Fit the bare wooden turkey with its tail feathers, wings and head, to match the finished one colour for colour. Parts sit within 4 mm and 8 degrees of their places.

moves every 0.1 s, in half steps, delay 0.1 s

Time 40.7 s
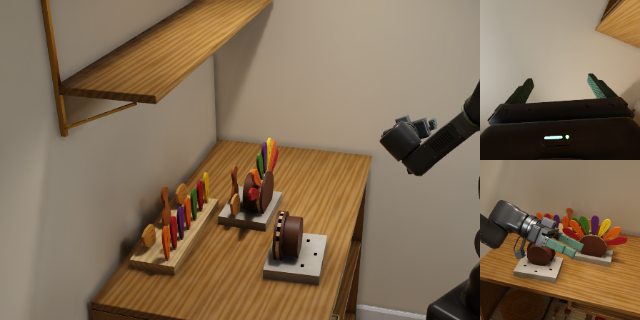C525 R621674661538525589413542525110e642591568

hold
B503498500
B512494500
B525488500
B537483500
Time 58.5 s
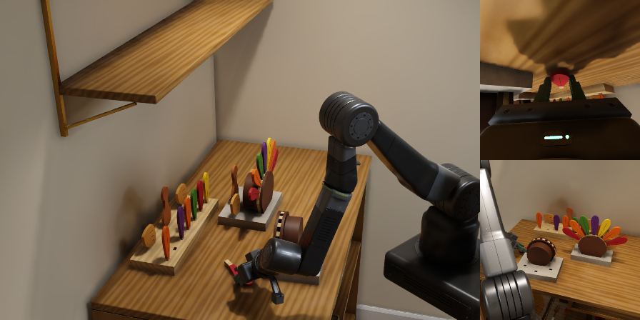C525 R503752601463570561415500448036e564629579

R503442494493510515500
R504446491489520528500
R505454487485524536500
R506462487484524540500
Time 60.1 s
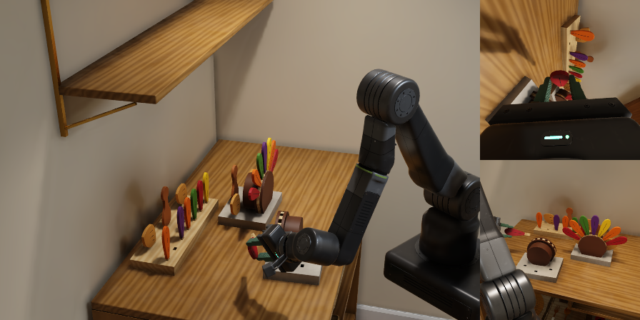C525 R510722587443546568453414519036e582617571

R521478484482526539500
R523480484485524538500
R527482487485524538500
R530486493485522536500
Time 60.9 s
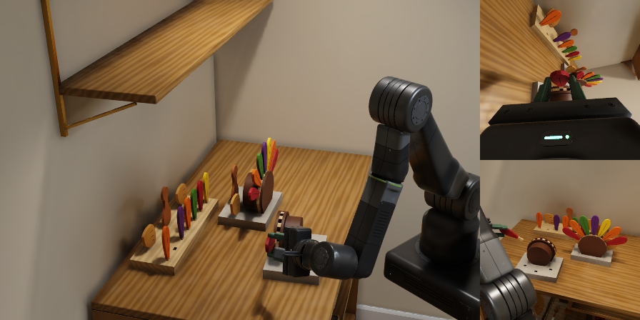C525 R521718586447533578509410544036e585618565

R506510521
R502504513
hold
R502500502
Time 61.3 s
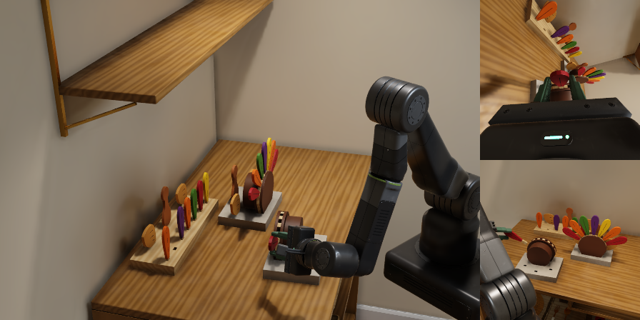C525 R522719589447533578510411544036e584619566

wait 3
R499500504
R499500508500498502500
R498502510
R502504513
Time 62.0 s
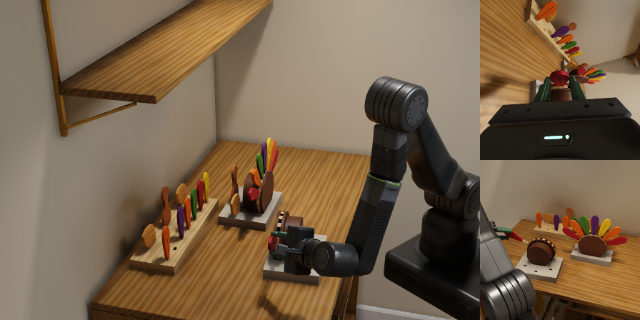C525 R521720590447532578511411544036e584619566

R504504513
R504504513
R502504511
R502504511
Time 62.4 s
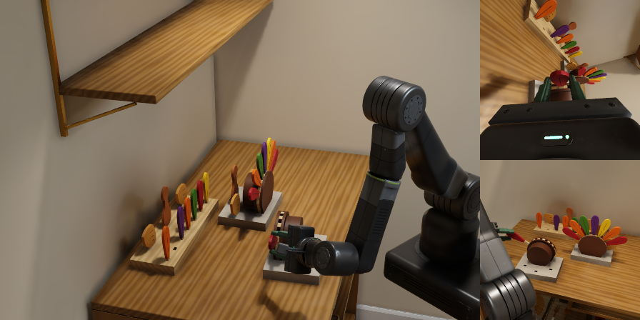C525 R522721592446532578511411544036e583619567

R504504513
R504506513
R504506511
R504504511
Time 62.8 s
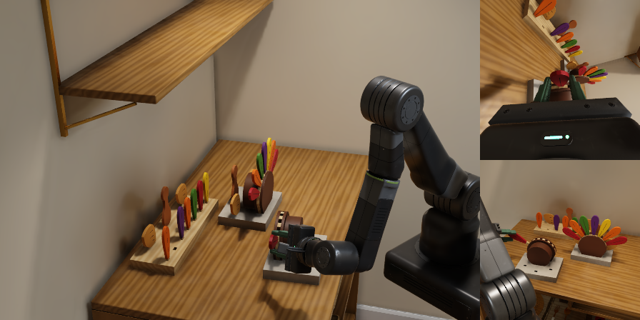C525 R522722594446532578510411544036e582619568

R504504513
R502504513
R502502509
hold
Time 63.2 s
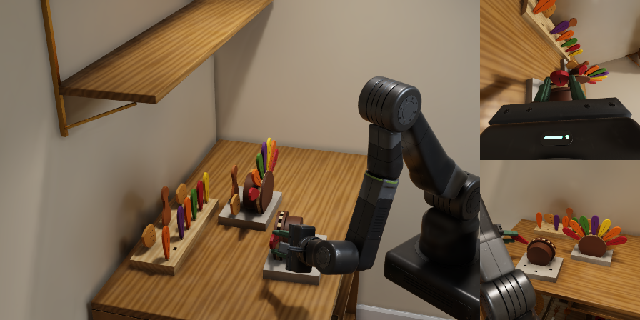C525 R523723596446532578511411544036e581620568

R502500502
hold
R502500502500500500510
R502500502498500500508
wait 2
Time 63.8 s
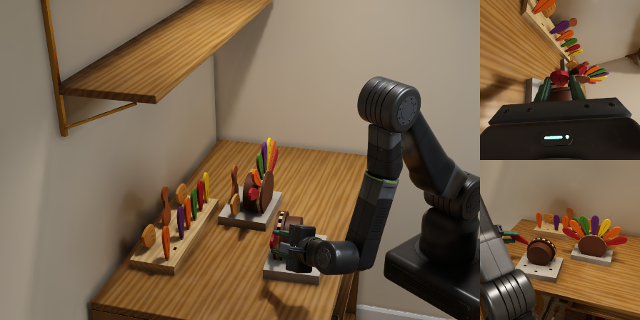C525 R523723596446533578510411544039e581619568

hold
hold
hold
hold
R501494492
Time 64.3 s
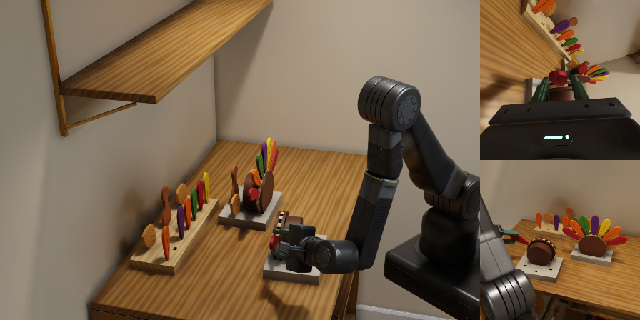C525 R523723597446533578510411545044e581619569

R502488480
R504482466
R501478460
R490476468
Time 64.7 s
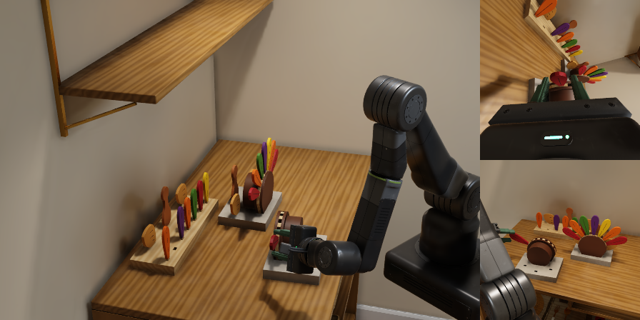C525 R523720590446533578510411545044e585618566

R477478481498502500539
R460482505496504499500
R444484526494504499500
R434488551486506497500
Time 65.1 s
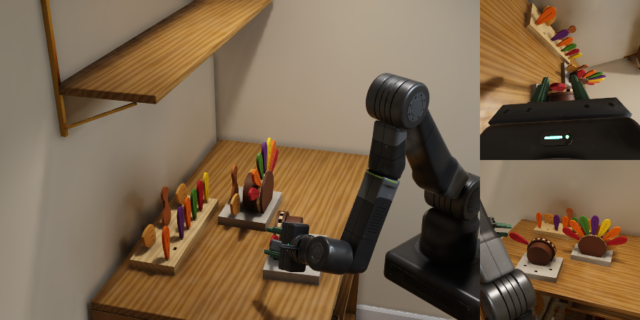C525 R513716591449536578511413548073e583617569

R430492568480510496500
R434492581476512496500
R439492588476512496500
R444492591476512498500
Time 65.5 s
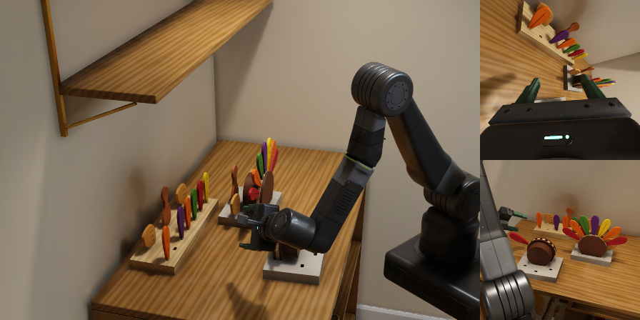C525 R499714609458551575513422561083e578615583

R448494592474512497500
R450492592474512495500
R452492593475512493500
R454492593475512493500
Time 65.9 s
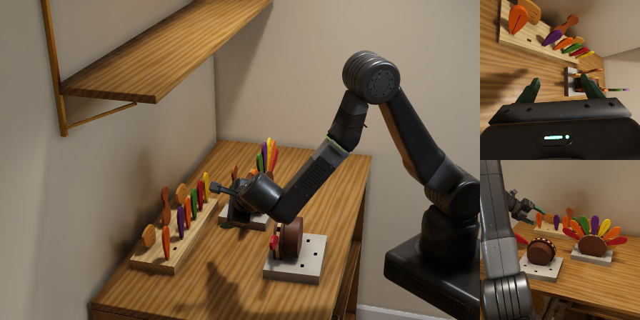C525 R488713629467566567516434573083e575613597

R454494593475510493500
R454494593475510493500
R455496591475512491500
R453498591475512491500
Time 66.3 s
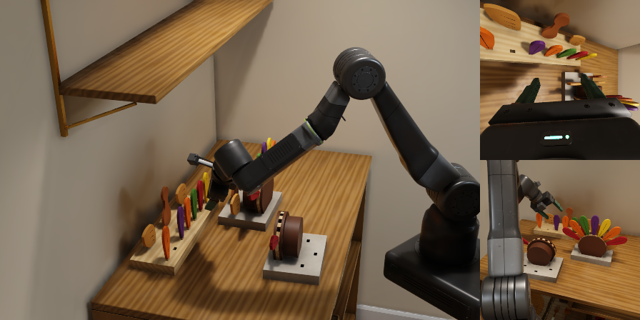C525 R479712646475578557519446582083e569616608

R453500591476512489500
R453504591476512489500
R451510589476512489500
R451514587476512489500
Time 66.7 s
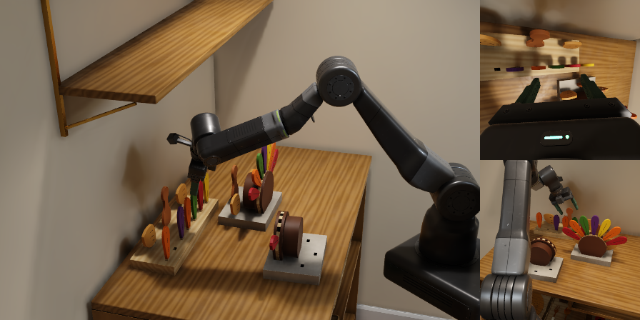C525 R468714666487589543523461589083e558627620

R450520584478512490500
R451528578483508493500
R457534569491504496500
R468536553496502499500
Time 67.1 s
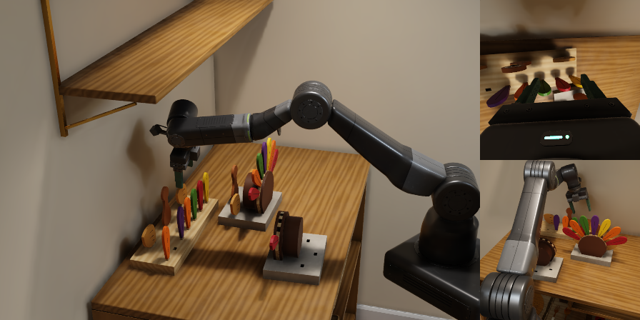C525 R457720683495595531526471592083e545649632

R479536537
R490532521
R498526512
R503514505
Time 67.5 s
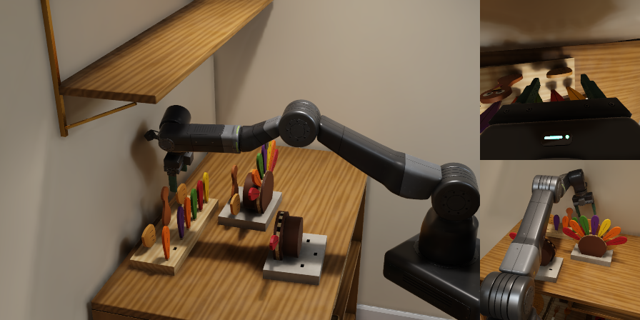C525 R454728688495595530527472592083e541659636

R504504501
hold
hold
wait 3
R504496499
